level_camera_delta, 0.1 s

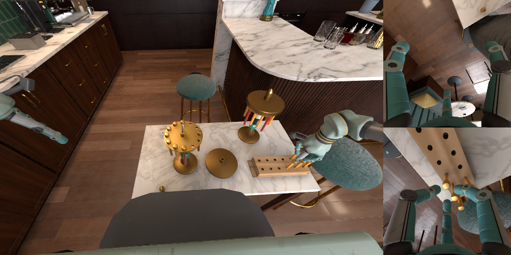R 507 596 322, 0 100 0, 84 0 54, 29, tips 0 -23 146, 20 11 146, -19 11 146. L -417 300 208, 0 100 0, 100 0 6, 142, tips 0 82 147, 71 -41 147, -71 -41 147. Base. Camera 760, 0 76 65, 100 0 0

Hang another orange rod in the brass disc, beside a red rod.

R497499501500500500501t500501500i500500500m500500500 L500500500500500500500 B500500500
